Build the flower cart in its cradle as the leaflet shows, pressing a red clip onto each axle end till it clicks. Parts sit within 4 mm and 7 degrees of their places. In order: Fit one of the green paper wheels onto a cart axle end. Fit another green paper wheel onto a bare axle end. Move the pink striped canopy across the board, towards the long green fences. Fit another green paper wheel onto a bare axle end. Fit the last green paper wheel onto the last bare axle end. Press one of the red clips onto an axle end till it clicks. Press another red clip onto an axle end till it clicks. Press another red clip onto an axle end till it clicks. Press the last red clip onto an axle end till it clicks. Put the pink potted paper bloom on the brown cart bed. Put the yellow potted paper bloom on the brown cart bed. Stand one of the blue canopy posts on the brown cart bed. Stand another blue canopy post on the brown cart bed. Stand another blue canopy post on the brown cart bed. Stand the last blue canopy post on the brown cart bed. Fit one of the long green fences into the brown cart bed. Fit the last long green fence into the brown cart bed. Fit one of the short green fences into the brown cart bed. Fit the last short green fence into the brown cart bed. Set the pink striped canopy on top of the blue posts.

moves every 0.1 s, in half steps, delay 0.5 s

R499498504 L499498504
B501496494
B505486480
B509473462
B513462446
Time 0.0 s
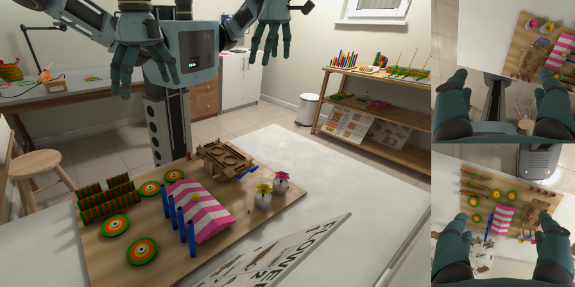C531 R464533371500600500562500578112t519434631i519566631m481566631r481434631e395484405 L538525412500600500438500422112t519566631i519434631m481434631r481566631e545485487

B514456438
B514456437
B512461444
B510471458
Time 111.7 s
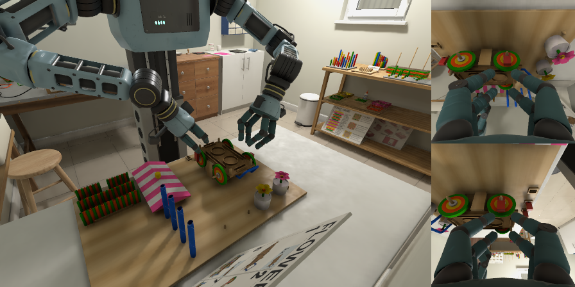C531 R487580392547583531442502581025t519480631i519521631m481518631r481482630e389513365 L525578391459585468558497418025t518520630i519479631m481482630r481518630e562527482

R500546564482500487500e504568541 L449544586484502491500
R501550547485500489500e481584574 L457546572486500492500
R502552529488500493500e462590598 L462546566487500490500
R503550511e457580604 L469540554489500491500
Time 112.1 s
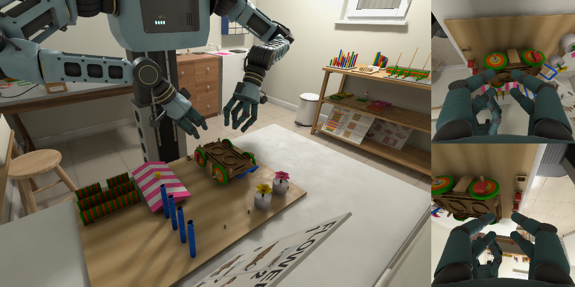C531 R485577404551583522442514580025t519480631i519521631m481520631r481480631e387515367 L516576409465584460558486420025t518520631i519479631m481480631r481520631e565523501

R500538500494502499500e465554581 L477530540
R498526496e478530550 L487518523
Re488514525 L495508509498500499500
hold
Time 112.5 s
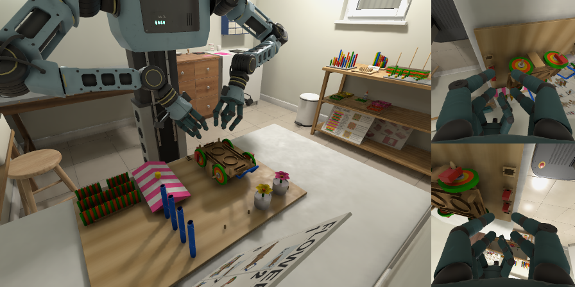C531 R486584416557581513443527578026t519479631i519521631m481521631r481480631e388526373 L508583424469582452557475421025t518520631i519479631m481480631r481521631e563523514

hold
hold
hold
hold
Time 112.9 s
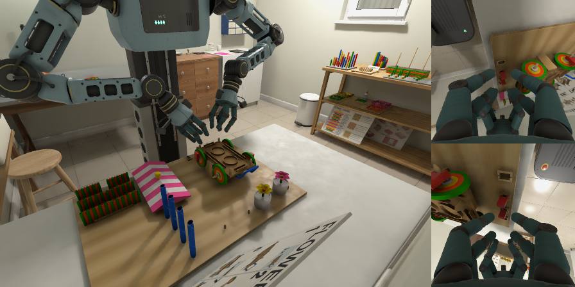C531 R486591417558581510444530577026t519479631i519521631m481521631r481480631e383536386 L504588431472581448556469423025t518520631i519479631m481480631r481521631e560523520

hold
hold
hold
R500512496
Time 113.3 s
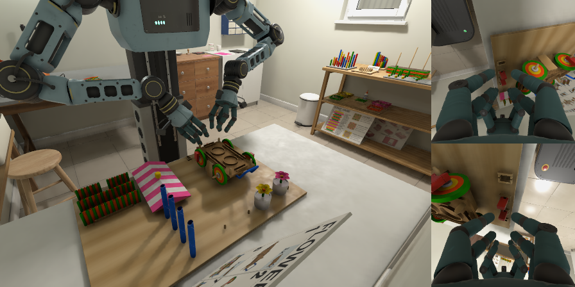C531 R486591417558581510444531577026t519479631i519521631m481521631r481480631e382537387 L504588431472581448556469423025t518520631i519479631m481480631r481521631e560523520

R503526490
R505532487
R506530490
R504520493
hold
R500504500
hold
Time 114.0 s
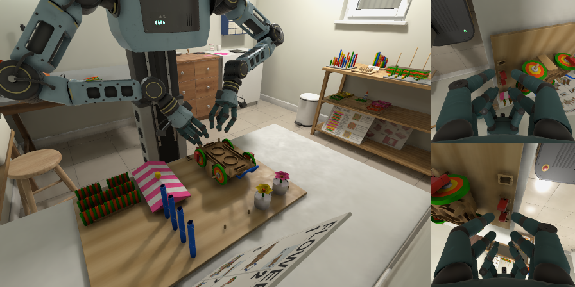C531 R486593416558581510444531577026t519479631i519521631m481521631r481480631e382537387 L504588431472581448556469423025t518520631i519479631m481480631r481521631e560523520

hold
hold
Rt500504500i500495500m500495500r500505500
hold
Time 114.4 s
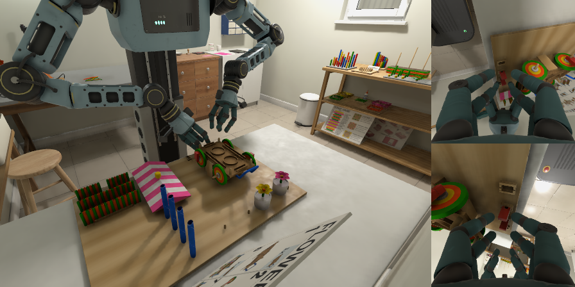C531 R487596415558581510444531577026t519479631i519521631m481521631r481480631e383538388 L504588431472581448556469423025t518520631i519479631m481480631r481521631e560523520

Rt500504500i500495500r500505500
Rt500504500i500495500m500495500r500505500
Rt500504500i500495500m500495500r500505500
Rt500504500i500495500r500505500
Rt500503499i500493498m500495498r500506498
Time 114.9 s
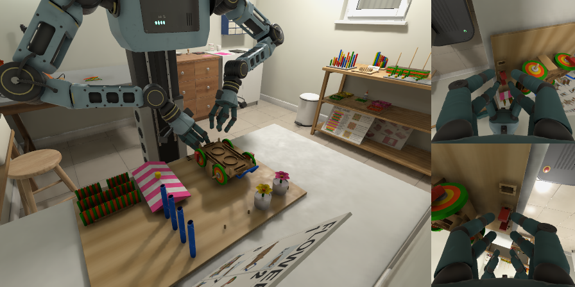C531 R487597415558581510444531577022t519481631i519519631m481519631r481481631e383538388 L504588431472581448556469423025t518520631i519479631m481480631r481521631e560523520

Rt500512494i500479489m500482490r500519490
Rt500521489i500467479m500470481r500530481
Rt500523487i500464476m500471480r500529479
R500492500t500523488i500464476m500472481
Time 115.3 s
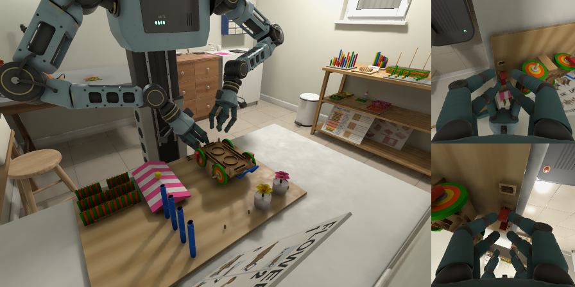C531 R487597415558581510444531577014t519485631i519515632m481513631r481487631e383538388 L504588431472581448556469423025t518520631i519479631m481480631r481521631e560523520

R500482500
R496466502
R492448509
R488434505 L489500496
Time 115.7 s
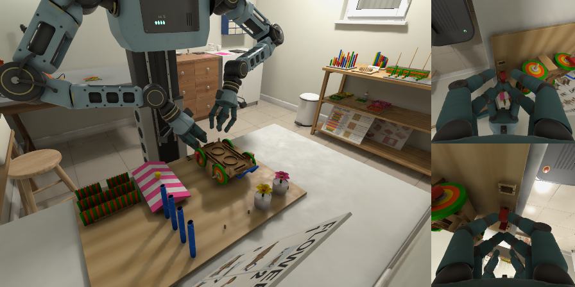C531 R487597415558581510444531577010t519487630i519513631m481506627r481495628e383538388 L504588431472581448556469423025t518520631i519479631m481480631r481521631e560523520

R487424486502500501500 L472500484e492526477
R491414456503500502500 L456502472
R494404423505500503500e489434438 L446502462
R501406393507498504500 L441502457
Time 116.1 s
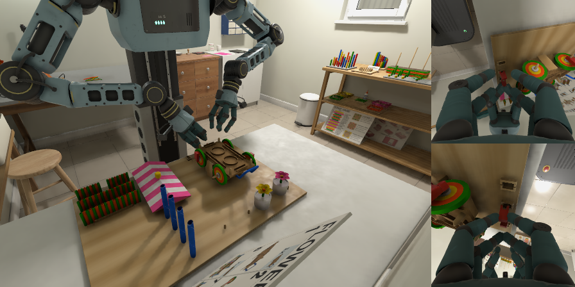C531 R487594415558581510444531577009t519488629i519513631m481505627r481495628e383538388 L504588431472581448556469423025t518520631i519479631m481480631r481521631e560523520

R514424367509500505500 L441502457
R532454355510500506500 L448506461
R553484351512500507500 L459512467e451552477
R569510360510500506500 L473514475e450546495
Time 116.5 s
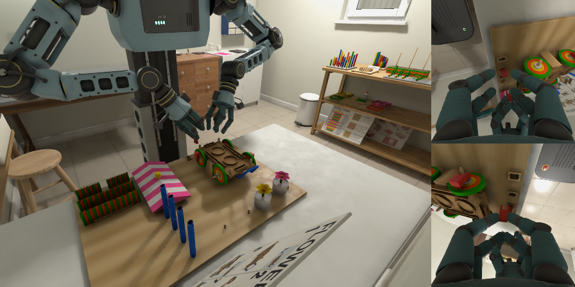C531 R485582412558581510444530578009t519488629i519513631m481505627r481495628e381534385 L500589428472581448556469423025t518520631i519479631m481480631r481521631e559526518

R580534375510500506500t500521490i500463475 L485512487e460532505
R574548406
R555556444505502503500
R533550475
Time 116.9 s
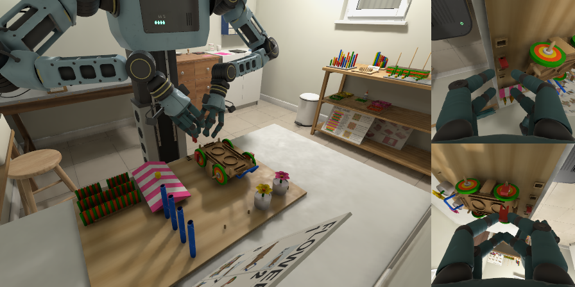C531 R487572395555582513443525578009t519488629i519513631m481505627r481495628e381524375 L492589422472581448556469423025t518520631i519479631m481480631r481521631e554535511

R514536492
R504520500
hold
R499504502
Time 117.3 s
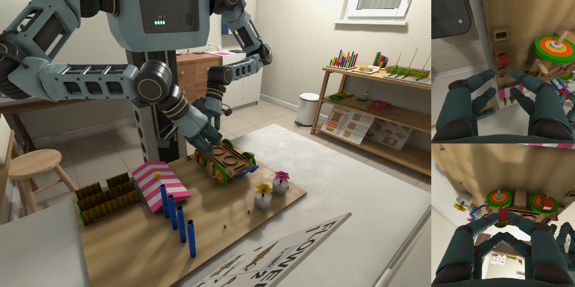C531 R499577374552583519442518580009t519488629i519513631m481505627r481495628e393526371 L489591419472581448556469423025t518520631i519479631m481480631r481521631e548541510

hold
hold
hold
L502512497
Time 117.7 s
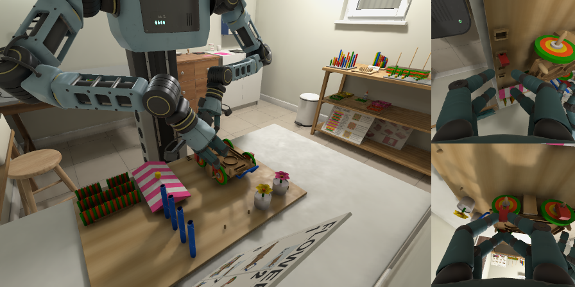C531 R502582371552583520443517580009t519488629i519513631m481505627r481495628e398529371 L489591419472581448556469423025t518520631i519479631m481480631r481521631e548541510

L507524492
L509532489
L508530491
L506520494
hold
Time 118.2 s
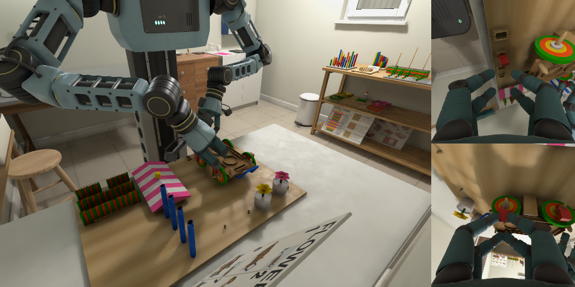C531 R502583371552583519443517580009t519488629i519513631m481505627r481495628e398529371 L489591419472581448556469423025t518520631i519479631m481480631r481521631e548541510

hold
hold
L499500502
hold
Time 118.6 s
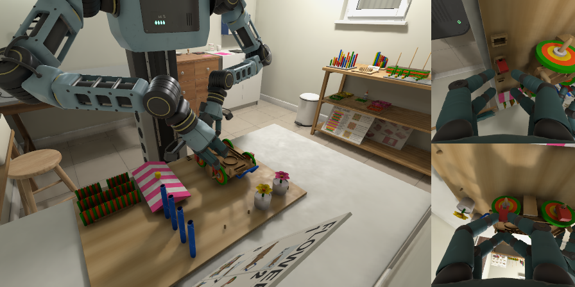C531 R502583371552583519443517580009t519488629i519513631m481505627r481495628e398529371 L490595417472581448556469423025t518520631i519479631m481480631r481521631e547541509

Lt500496501i500504501m500505500r500495500
hold
Lt500496500i500504500m500505500r500495500
Lt500494500i500505500m500505500r500495500
Lt500494500i500506500m500505500r500495500
Lm500505500r500495500
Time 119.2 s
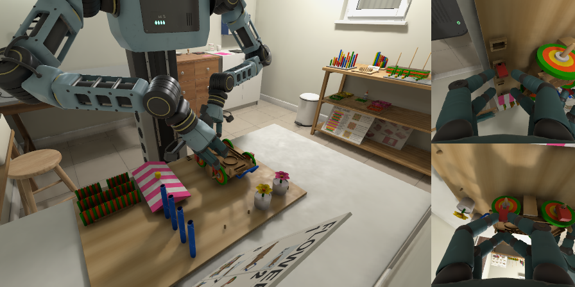C531 R502583371552583519443517580009t519488629i519513631m481505627r481495628e398529371 L490597417472581448556469423025t518520631i519479631m481480631r481521631e547542509

Rt500520490i500463473 Lt500495498i500509497m500507497r500492497
Lt500487493i500522489m500519490r500480490
L499498502t500481489i500531482m500526484r500474484
L499488502t500484491i500527484m500519488r500481488
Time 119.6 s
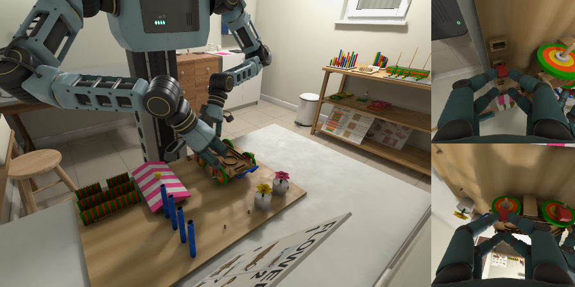C531 R502583371552583519443517580009t519488629i519513631m481505627r481495628e398529371 L490597417472581448556469423016t518515631i519483631m481485631r481515631e547542509

L499474502t500482491i500529483m500520488r500480488
L496456507t500481491i500533481m500523486r500477486
L494444515t501479489i500535478m500526483r500475483
L516446521503500502500i500536477r500474482
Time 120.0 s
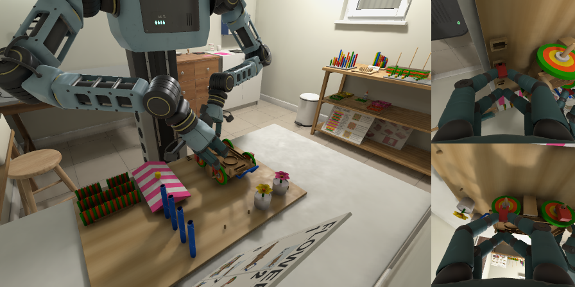C531 R502583371552583519443517580009t519488629i519513631m481505627r481495628e398529371 L490597417472581448556469423010t518512631i519486631m481494628r481506628e547542509

L547454522507500504500
L585454505511500509500r500474483
L606450480515500511500e571434488
L604450447515500511500
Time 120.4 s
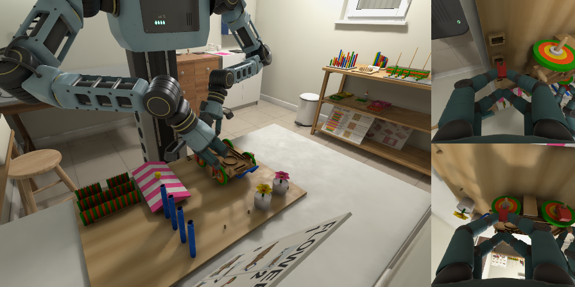C531 R502583371552583519443517580009t519488629i519513631m481505627r481495628e398529371 L490593417472581448556469423009t518511630i519486631m481495628r481505628e547541509

L584456426515500511500
L550480432
L521504455t499480490i500535478m500525483r500475483
L506518478
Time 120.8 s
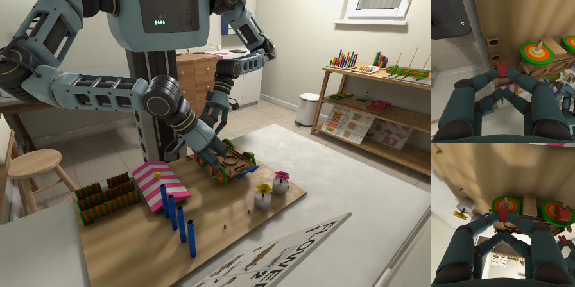C531 R502583372552583519443517580009t519488629i519513631m481505627r481495628e398529371 L497585420471582451556473422009t519511629i519486631m481495628r481505628e552536512

L499518493
L499512497500500500500
hold
hold
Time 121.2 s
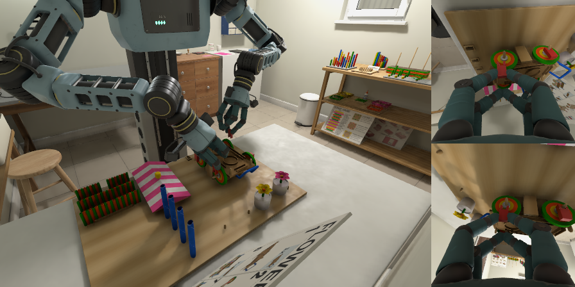C531 R502583371552583519443517580009t519488629i519513631m481505627r481495628e398529371 L510580410466584457558482420008t519511629i519486631m481495628r481505628e560531505

L499500502
hold
hold
R501504503499502502500 L498504499508500507500
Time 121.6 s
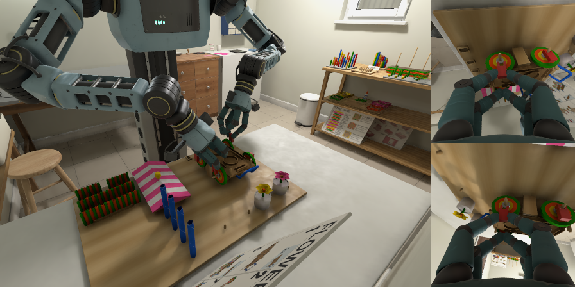C531 R502583372552583519443517580009t519488629i519513631m481505627r481495628e398529371 L510583408466584457558483420009t518511629i519486631m481495628r481505628e559532502

R503510502500504504500 L500510496515498511500
R505514503500506504500 L499514493515498511500
R503516502501504503500 L500516496t501481491m500525484
R502516504502502501500 L498516499
R500516504503500502500 L499518502503500502500
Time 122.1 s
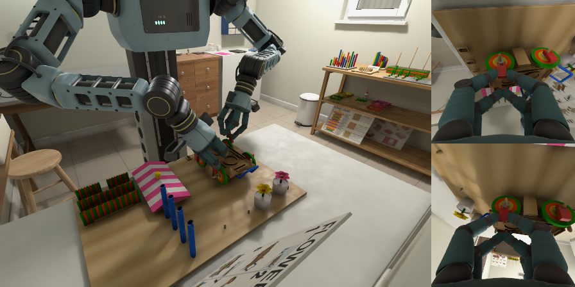C531 R502583372552583519443517580009t519488629i519513631m481505627r481495628e398529371 L510583408466584457558483420009t518511629i519486631m481495628r481505628e559532502

R499518502506500506500 L499518502503500502500
R500518500509500508500 L500518500504500505500
R501516498511500509500 L500518500506500506500m500524484r500476484
R501514498511500509500 L500516500506500506500
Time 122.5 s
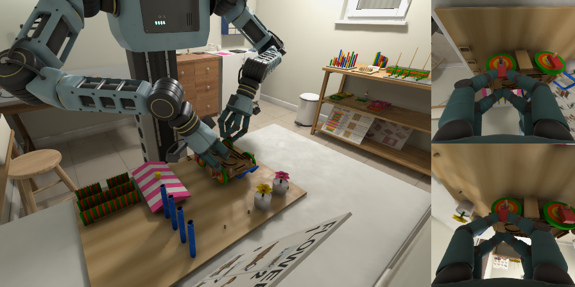C531 R503585371551584518444516582009t519488629i519513631m481505627r481495628e399530372 L510585407462584463559491420009t518511629i519486631m481495628r481505628e558533499

R500516500509500508500 L500518500507500504500
R500518500508500507500 L500518500
hold
hold
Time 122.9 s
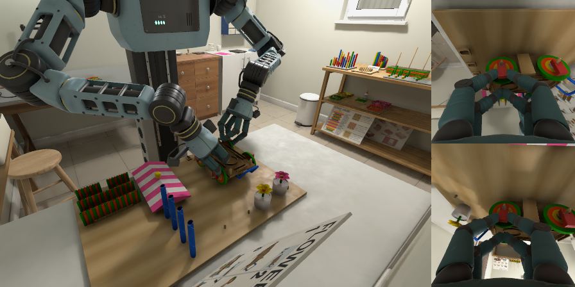C531 R503588372548585521444512582008t518488629i519512630m481505627r481495628e401531372 L510588407460584464559494419009t519511630i519486631m481495628r481505628e558534499

hold
Lt500479489i500533480
hold
Ri499465476
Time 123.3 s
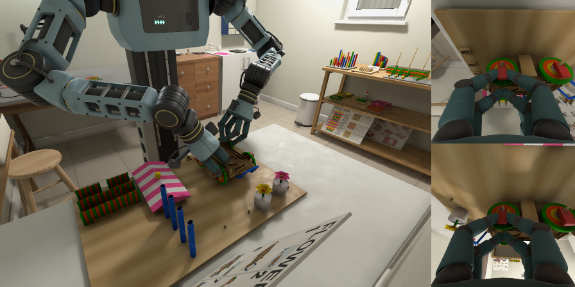C531 R503589372545586525444506582008t518487629i519511629m481505627r481495628e404531372 L510588407459585466559497419008t518511630i519487631m481495628r481505628e557534497

Rt500516493i500472483m500479487r500521486 Lt500484492i500526486m500519488r500481488
R501506498t500506498i500490495m500492496r500508496 L499508502t500495498i500510497m500507497r500493497
R500502500t500499500i500501500m500501500r500499500 L499504502t500501500i500499500m500499500r500501500
R500498500t500497500i500503500m500503500r500497500 L499500502t500503500i500497500m500497500r500503500
R497494501t500495500i500504500m500505500r500495500 L499494502t500505500i500495500m500495500r500505500
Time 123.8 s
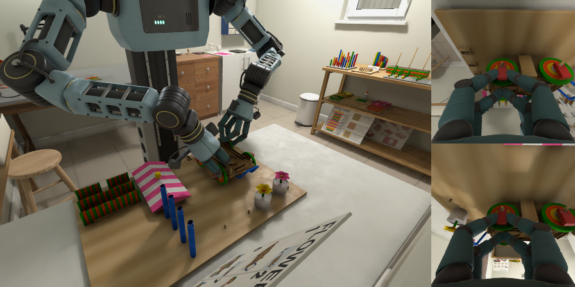C531 R503589372545586526444505583008t518487630i519511629m481505627r481495628e404531372 L510588407459585467559497419008t518511629i519486631m481495628r481505628e557534497

R496482500t500492501i500508501m500511502r500489502 L501480505t501519501i500483500m500481502r500520502
R489470496t500494501i500508501m500512502r500488502 L506466506t501519501i500482499m500478502r500522502
R476454482t500497501m500510502r500489502 L515452497502500497500t501513501i500488500m500481502r500519502
R459442463i500503501m500507502 L529444482506500494500m500488501r500511501
R434438437r500496501 L551450446508500491500r500506500
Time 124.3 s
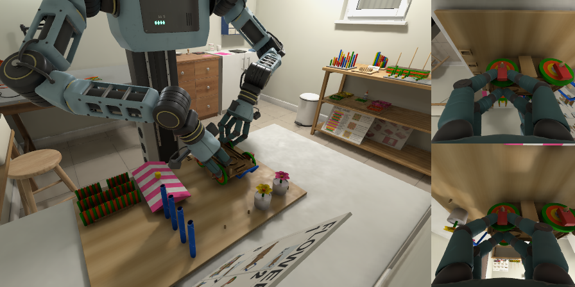C531 R503589372544586526444504582013t518485630i519513630m481507628r481493628e404531372 L510589407459585467559498419013t518513629i519484631m481493629r481507629e557534497

R411438417 L572466414512500486500t500501500r500503500
R391440412 L587482388514500483500
R377438416m500501500 L595494377515500481500
R367438431r500499500 L597502374516500479500
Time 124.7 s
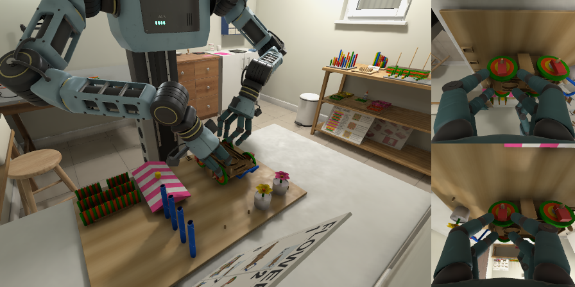C531 R502586371545586526444505583026t518478631i519520630m481517629r481484630e402530371 L511586407459585467559498419043t519530630i519470631m481477630r481524631e559533498

R361438446 L599508375518500476500
R358440463 L594518379519500474500
R361444478 L587526388519500471500
R381452490 L563536421513500477500
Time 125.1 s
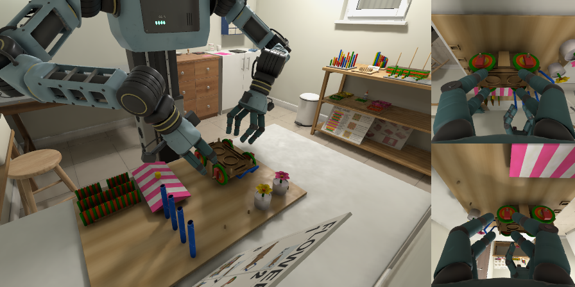C531 R493577362545586525444505583028t518478631i519522631m481521631r481479631e393523369 L519579399463588471559498419048t519532631i519468631m481469631r481531631e560531486

R407464498 L540542454507500483500
R441476503 L519536483
R468486504 L509526496500498493500
hold
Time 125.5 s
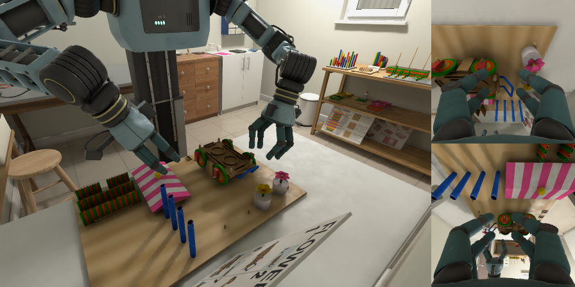C531 R470567350545586525444505583028t518478631i519522631m481522631r481478631e377511370 L536581377473594482558501419048t519532631i519468631m481468631r481532631e555526464

L502506501
hold
hold
hold
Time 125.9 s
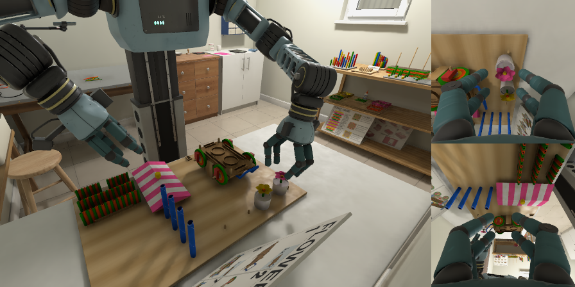C531 R455561348545586525444505583028t518478631i519522631m481522631r481478631e366498375 L544586367481597488558501419048t519532631i519468631m481468631r481532631e547520449

hold
hold
hold
hold
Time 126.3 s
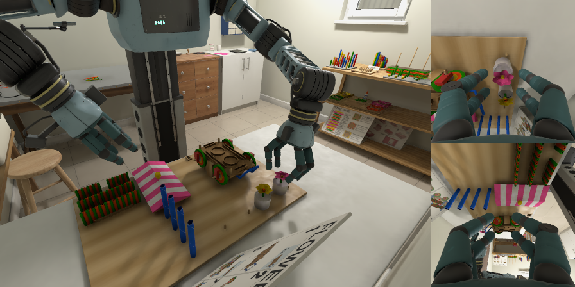C531 R452560348545586526444504583028t518478631i519522631m481522631r481478631e365496376 L545588366483598488559500419048t519532631i519468631m481468631r481532631e546521449

R501498505 L501498505
hold
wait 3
L500526504
L499552506
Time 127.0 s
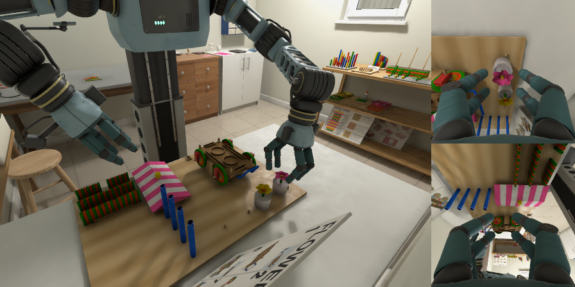C531 R452560348545586526444504583028t518478631i519522631m481522631r481478631e365496375 L545588366483598488559500419048t519532631i519468631m481468631r481532631e546521449

L497566505
L499560506500500500500
L500540504
hold
hold
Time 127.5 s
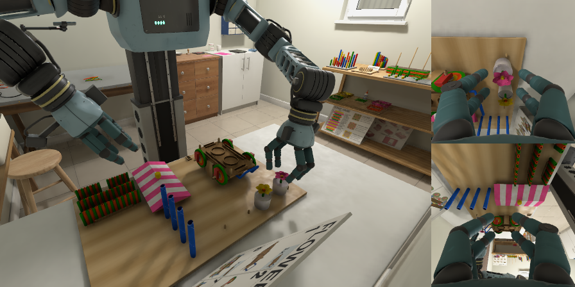C531 R452560349545586526444504583028t518478631i519522631m481522631r481478631e365496375 L545589367483598487559500419048t519532631i519468631m481468631r481532631e546521449

hold
hold
hold
Lt500488500i500512500m500512500r500488500
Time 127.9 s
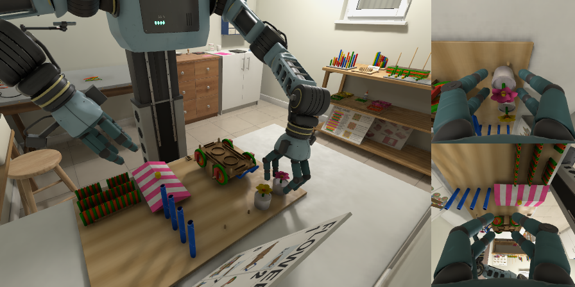C531 R452560348545586526444504583028t518478631i519522631m481522631r481478631e365496375 L544597367483598488559500419048t519532631i519468631m481468631r481532631e542522447

hold
Lt500488500i500512500m500512500r500488500
Lt500499500i500503499m500503499r500497499
Lt500496499i500508498m500508498r500492498
Lt500495498i500508497m500509497r500492497
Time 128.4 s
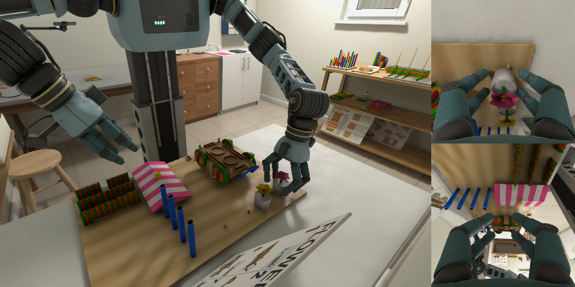C531 R452560348545586526444504583028t518478631i519522631m481522631r481478631e365496375 L545599367483598488559500419048t519532631i519468631m481468631r481531631e541523446

L498486503t500496499i500507498m500507498r500493498
L498466503
L492436507m500504499r500495499
L479404516
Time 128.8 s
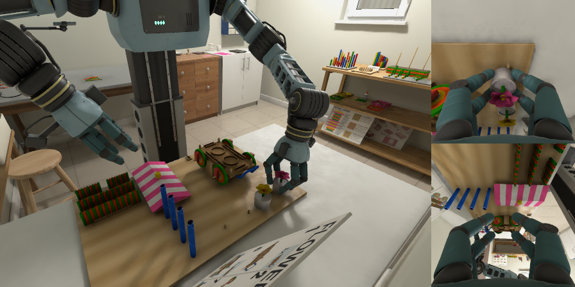C531 R452560348545586526444504583028t518478631i519522631m481522631r481478631e365496375 L545599367483598488559500419026t519521631i519479631m481479631r481521631e541523446

L458390534t499496499
L428390553i500507498m500506498r500493498
L401410573t500495499i500508498m500507498r500492498
L381434587
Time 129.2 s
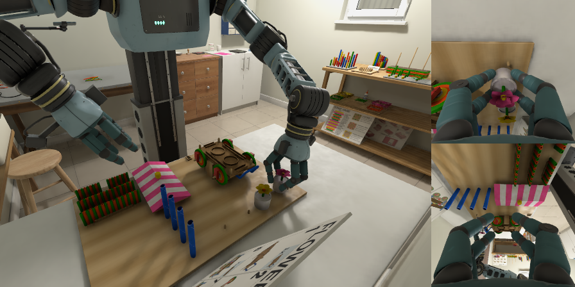C531 R452560348545586526444504582028t518478631i519522631m481522631r481478631e365496375 L544597367483598488559500419023t519520630i519481630m481482630r481519630e542523447

L369460596
L364480597
L367498597e491538536
L372512591
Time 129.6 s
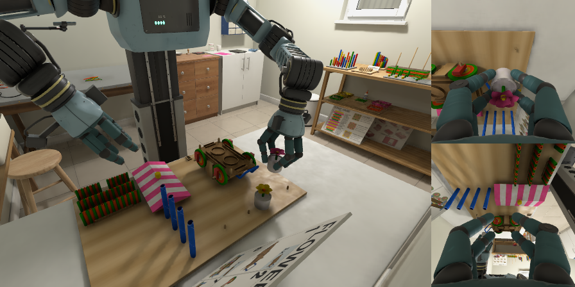C531 R452560348545586526444504582028t518478631i519522631m481522631r481478631e365496375 L539583370484598487559499419022t519519630i519481630m481482630r481519630e551522454

L398526573
L433538549
L465540526
L486532513t499498499i500505498m500504499r500496498
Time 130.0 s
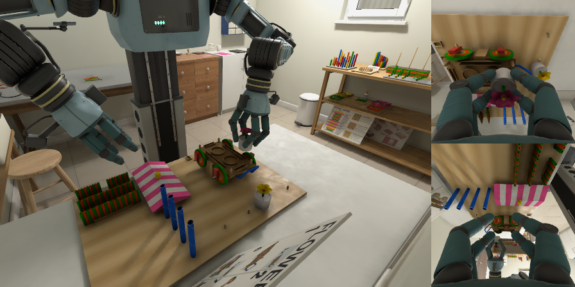C531 R452560349545586526444504582028t518478631i519522631m481522631r481478631e365496375 L518575385484598487559498419022t519519630i519481631m481482630r481518631e555525463

L494520506
hold
Lr500495499
L501500503
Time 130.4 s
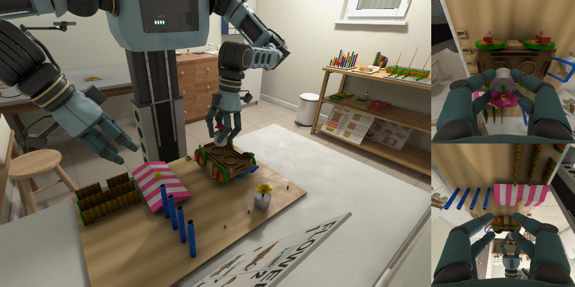C531 R452560349545586526444504582028t518478631i519522631m481522631r481478631e365496375 L503579395484598487559499419022t519519630i519481631m481482630r481518631e553531467

L501500503
hold
hold
L499506502503500495500
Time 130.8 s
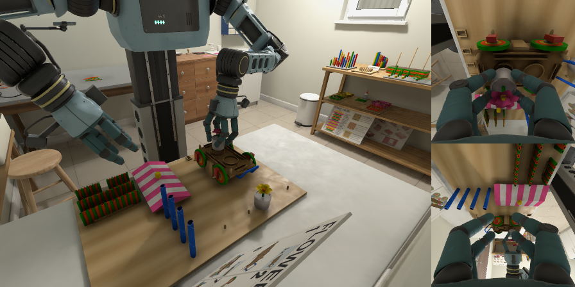C531 R452560348545586526444504583028t518478631i519522631m481522631r481478631e365496375 L502582396483598488559500419022t519520630i519481630m481482630r481519630e552532468

L497510501506500490500
L498514499506500490500
L497514501
L501514503
L501514503
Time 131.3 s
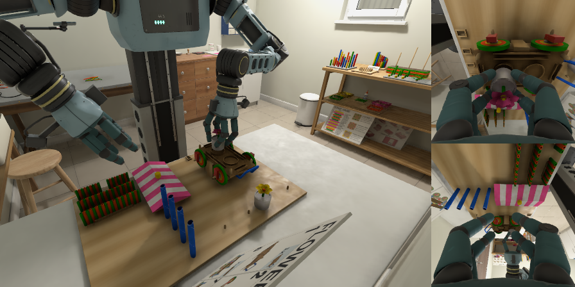C531 R452560348545586526444504583028t518478631i519522631m481522631r481478631e365496375 L502582396483598488559500419022t519520630i519481630m481482630r481519631e552532468

hold
hold
hold
hold
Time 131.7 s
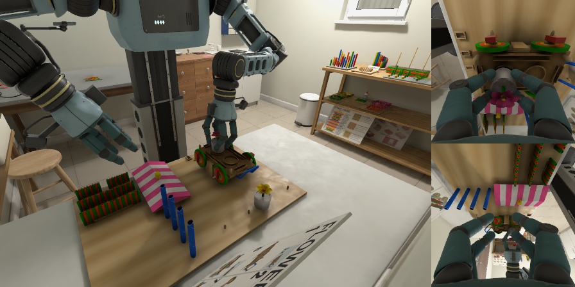C531 R452560348545586526444504583028t518478631i519522631m481522631r481478631e365496375 L502584396488599491559500419022t519520630i519481630m481482630r481519631e550532465

hold
Lt500499500i500502500m500502500r500497500
L501498503t500501500i500501500m500501500r500501500
Lt500502500i500498500m500498500r500502500
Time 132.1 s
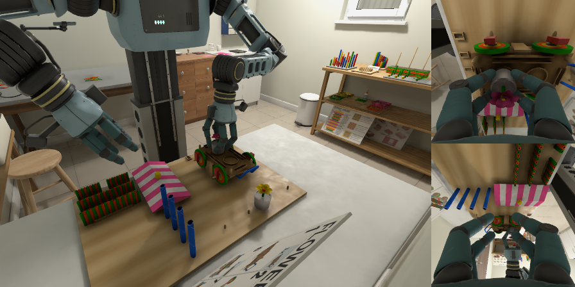C531 R452560349545586526444504583028t518478631i519522631m481522631r481478631e365496375 L502586396488599491559499419022t519520630i519481630m481482630r481519631e550533465

L501496503t500504500i500496500m500496500r500504500
L501492503t500511500i500489500m500487500r500512500
L501484503t500512500i500488500m500487500r500513500
L501462503t500507500i500491500m500491500r500509500
L502438501500502500500
L508414491498516496500
